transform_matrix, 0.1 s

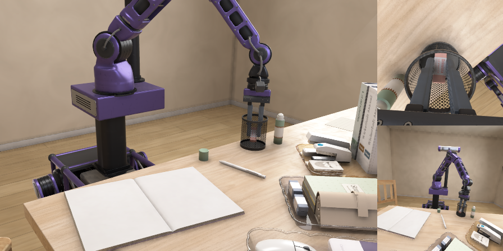R 466 252 799, 9 -11 -99, -76 -65 0, 20. Camera 1202 -590 1193, -74 59 -32, 61 79 2
matrix: 0.647 -0.757 0.093 0.466 -0.749 -0.653 -0.107 0.252 0.142 -0.001 -0.990 0.799; gripper: 0.020

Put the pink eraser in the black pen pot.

matrix: 0.647 -0.757 0.093 0.466 -0.749 -0.653 -0.107 0.252 0.142 -0.001 -0.990 0.784; gripper: 0.030
